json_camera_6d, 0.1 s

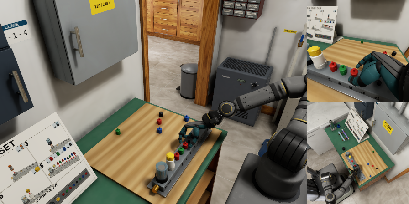R 132 168 961, -36 93 -2, -80 -30 52, 19, tips 13 17 104, 13 62 105, 5 36 60. Base. Camera 1579, -2 -82 -57
{"arm": {"position": [0.132, 0.168, 0.961], "rotation": [-0.481, -0.201, -0.853, -0.800, -0.298, 0.521], "gripper": 0.019, "thumb": [0.013, 0.017, 0.104], "index": [0.013, 0.062, 0.105], "middle": [0.005, 0.036, 0.060]}, "base": [0.000, 0.000, 0.000]}

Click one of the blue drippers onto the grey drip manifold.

{"arm": {"position": [0.128, 0.145, 0.953], "rotation": [-0.489, -0.204, -0.848, -0.792, -0.304, 0.530], "gripper": 0.019, "thumb": [0.013, 0.017, 0.104], "index": [0.013, 0.061, 0.105], "middle": [0.005, 0.037, 0.063]}, "base": [0.000, 0.000, 0.000]}
